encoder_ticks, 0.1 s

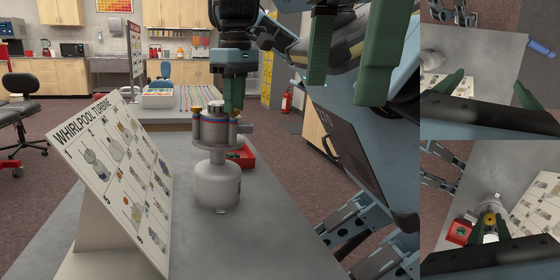R joints 152 -2 -95 93 121 -83 131, 376 95 255, -1 0 -100, 64 77 -1, 25. L joints 60 121 1 122 131 -100 28, 296 418 348, 0 0 -100, 0 100 0, 110. Torso joints 344. Base. Camera 408 682 375, 3 -95 -32, -100 -4 1
3781,2029,969,3109,3430,1100,3540,25,2727,3423,2064,3432,3536,906,2366,110,344,0,0,2048

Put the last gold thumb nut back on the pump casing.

3743,2030,1032,3090,3391,1037,3243,35,2725,3422,2062,3433,3534,908,2367,110,346,0,0,2048
